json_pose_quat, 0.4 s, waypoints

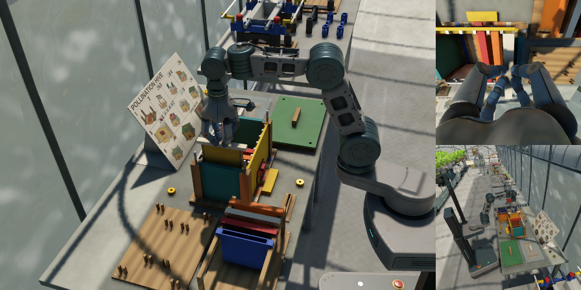R 609 -121 237, 0 0 -100, 87 49 0, 18, tips 0 -18 159, 19 0 159, 0 19 159, -18 0 158. Base. Camera 485 931 1061, 10 -77 -62, -99 -7 -7
{"arm": {"position": [0.609, -0.121, 0.237], "rotation": [0.001, 0.503, 0.864, -0.001], "gripper": 0.018, "thumb": [0.000, -0.018, 0.159], "index": [0.019, 0.000, 0.159], "middle": [0.000, 0.019, 0.159], "ring": [-0.018, 0.000, 0.158]}, "base": [0.000, 0.000, 0.000]}

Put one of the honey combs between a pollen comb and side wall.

{"arm": {"position": [0.608, -0.121, 0.175], "rotation": [0.002, 0.503, 0.864, 0.000], "gripper": 0.004, "thumb": [0.000, 0.014, 0.137], "index": [-0.024, 0.000, 0.125], "middle": [0.000, -0.026, 0.123], "ring": [0.025, 0.000, 0.123]}, "base": [0.000, 0.000, 0.001]}
